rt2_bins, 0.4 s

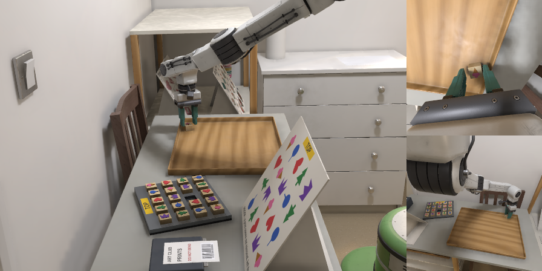R 816 -288 38, 0 0 -100, 91 41 0, 40. Base. Camera 613 1483 660, 8 -93 -36, -100 -7 -3

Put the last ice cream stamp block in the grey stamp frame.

0 129 128 123 128 128 128 147 128 128 128
